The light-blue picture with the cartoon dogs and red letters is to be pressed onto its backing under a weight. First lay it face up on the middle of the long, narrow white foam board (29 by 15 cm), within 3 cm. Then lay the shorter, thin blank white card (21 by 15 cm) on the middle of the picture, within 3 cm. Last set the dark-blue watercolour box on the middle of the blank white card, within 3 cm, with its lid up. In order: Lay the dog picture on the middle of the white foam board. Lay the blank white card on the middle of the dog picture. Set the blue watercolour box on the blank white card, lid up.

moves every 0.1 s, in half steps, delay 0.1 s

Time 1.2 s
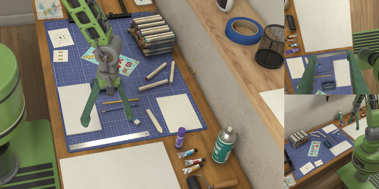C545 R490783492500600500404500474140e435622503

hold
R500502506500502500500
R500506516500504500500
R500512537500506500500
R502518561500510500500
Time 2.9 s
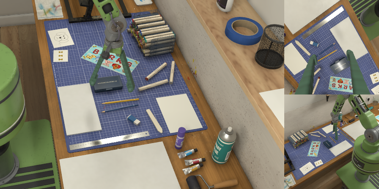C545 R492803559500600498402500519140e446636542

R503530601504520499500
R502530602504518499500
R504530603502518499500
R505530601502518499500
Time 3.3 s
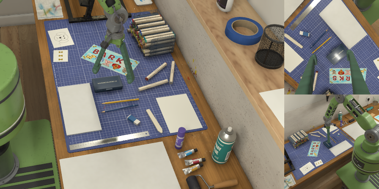C545 R493811585500600499407500536140e446648560

R503530601502518499500
R503530601502516499500
R502530602502514499500
R504530603504514499500
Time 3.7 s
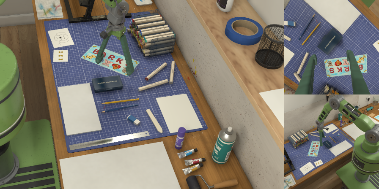C545 R493818607500600498412501547140e445659573

R505528595504512499500
R504524582502508499500
R501518563502506499500
R501512540502504499500
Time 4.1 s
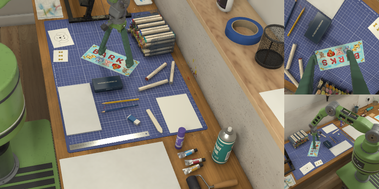C545 R494822624500600499415501553140e443669581

R502506521
R500502506
hold
hold
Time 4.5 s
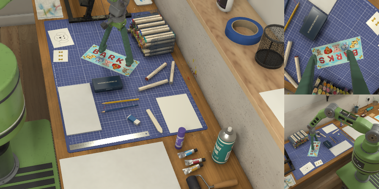C545 R494824628500600499416500554140e442673584

hold
R500502500
R501510502
R500520506502502501500
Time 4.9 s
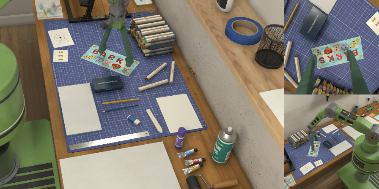C545 R494824628500600500416500554140e442673583

R500528508
R500532506
R499532504500500500500
R500526500
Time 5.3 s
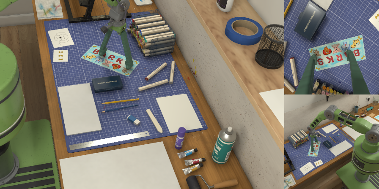C545 R494831630500600500417500555140e443680585

R501516498500498500500
R499516496500494500500
R498516493500486500500
R496516486499478502500
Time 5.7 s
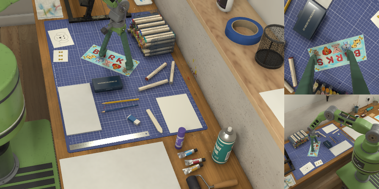C545 R494831630500600501415500553140e443680585

R493516481499470502500
R491516479499464502500
R490516476499462502500
R489516478499462502500
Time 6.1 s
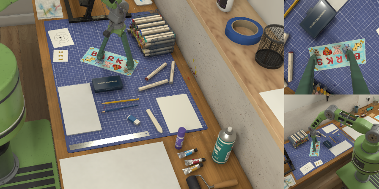C545 R493831627500600501406500534140e444678584

R489516478498462501500
R488516478498460499500
R484516477500460500500
R484516477500462500500
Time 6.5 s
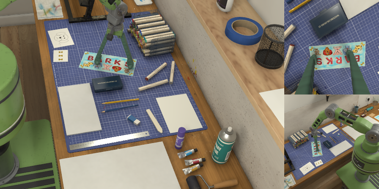C545 R492831622500600501400500504140e444675582

R480516476498460499500
R477516477498460499500
R472516475498462499500
R466516472500464500500
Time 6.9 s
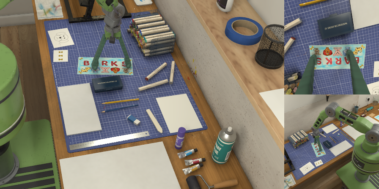C545 R489831619500600501402500481140e444672581

R454516472500470500500
R439516473498478499500
R432516477
R427516478
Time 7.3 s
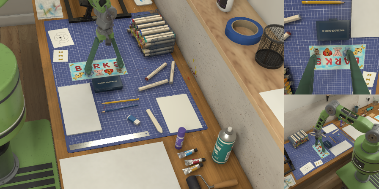C545 R479831614500600500407500463140e442667581

R427516478
R430516476
R443516480
R461516485
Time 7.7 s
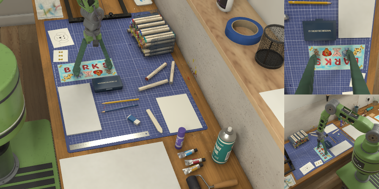C545 R466831610500600500407500462140e438661583

R481516493
R487516494
hold
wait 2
R482514491
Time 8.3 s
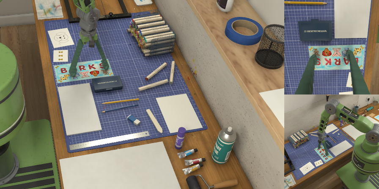C545 R463831610500600500407500462140e436660584

R469514483
R452516478
R439516474
R428514474
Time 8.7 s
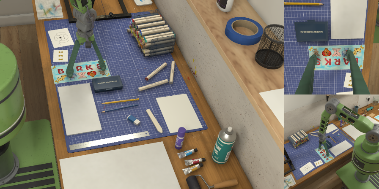C545 R457831607500600500407500462140e434657585

R424514475500502500500
R425512477
R430510476500500500500
R443510482
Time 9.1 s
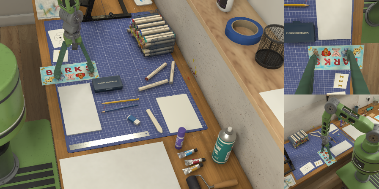C545 R444831603500600500407500463140e430654587

R456508486
R474500491
R487492494
R494482500499492502500
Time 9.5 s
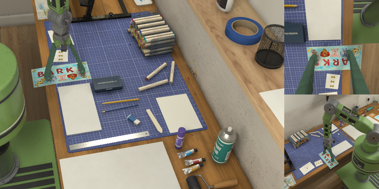C545 R435831600500600501407501463140e426653589

R490478499499482502500
R482486497500474500500
R476494497500468500500
R474498497500464500500
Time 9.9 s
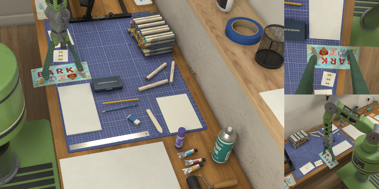C545 R433828600500600500412500452140e424649588

R474498497500464500500
R474498495500466500500
R476498497500464500500
R474498497499464502500
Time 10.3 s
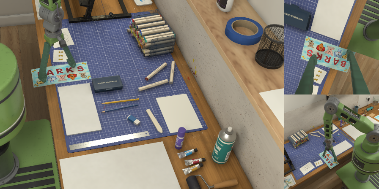C545 R426827599500600501431501427140e420648591

R474498497499466502500
R474500495500466500500
R474500495500464500500
R474500495500464500500
